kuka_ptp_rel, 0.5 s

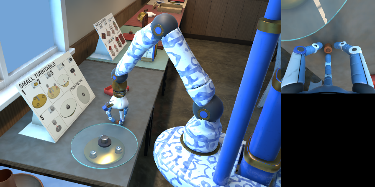R joints 0 33 -4 116 4 32 34, 470 -24 24, -1 0 -100, 76 -65 -1, 37, tips 0 -26 147, 23 13 147, -23 13 147. Torso joints 508. Base. Camera -69 815 770, 39 -77 -51, -87 -48 6

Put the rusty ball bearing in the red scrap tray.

GRIP(19.8)
SET_thumb({thumb_x 0.0, thumb_y 10.4, thumb_z 0.0})
SET_index({index_x -8.1, index_y -4.6, index_z 0.0})
SET_middle({middle_x 7.1, middle_y -3.8, middle_z 0.0})
